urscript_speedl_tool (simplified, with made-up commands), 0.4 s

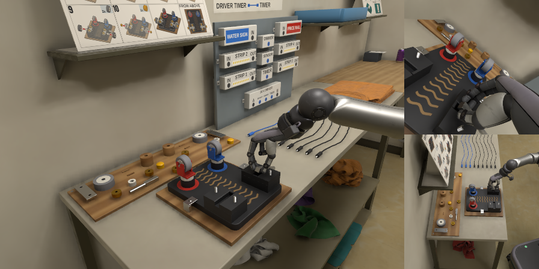R 126 353 587, -17 97 -16, -71 -1 71, 11, tips 12 27 105, 20 51 105, 6 50 104, -8 36 47. Base. Camera 426, -2 40 92, 100 5 0

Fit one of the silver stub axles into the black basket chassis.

speedl(in_tool([0.000, -0.001, 0.000, 0.00, 0.00, 0.00]), a=5)
rq_move(192)
set_thumb([-0.001, -0.007, -0.002])
set_index([0.000, 0.004, 0.000])
set_middle([0.000, 0.016, 0.001])
set_ring([0.000, 0.000, 0.000])
set_base([0.000, 0.000, 0.000])
